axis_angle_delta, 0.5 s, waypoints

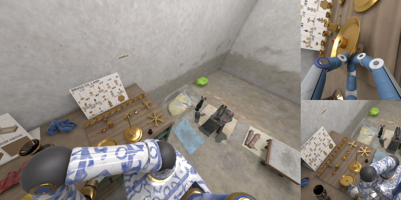R 305 244 97, 72 -47 -52, -43 29 -86, 0, tips 0 -9 147, 5 5 146, -5 4 146. Base. Camera 3 105 826, 53 -40 -75, -60 -80 0

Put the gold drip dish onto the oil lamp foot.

position: 4.3 -6.5 19.1; rotation: -0.27 -0.28 -0.92 21.4; gripper: 2.5; thumb: 0.0 2.4 -1.6; index: -2.5 -1.6 -2.2; middle: 2.6 -1.6 -2.3
base: 0.0 0.0 0.0
